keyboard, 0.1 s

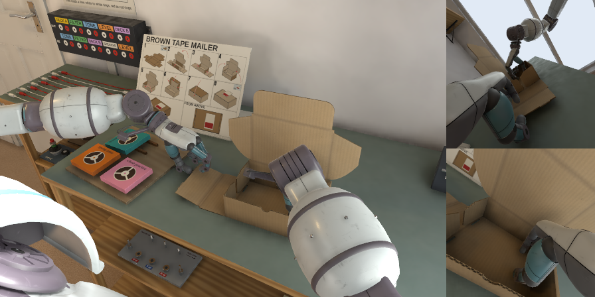R 144 688 663, 0 100 1, 45 -1 89, 24, tips 19 27 152, 22 88 154, 9 54 91. L -115 682 823, 34 93 -16, -82 37 43, 19, tips 23 -30 134, 26 -84 135, 8 -54 93. Base. Camera 710, -4 59 81, 100 6 0

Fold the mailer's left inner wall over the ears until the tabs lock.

R> z2 L> d2 r6 s1 k1 l2 x18
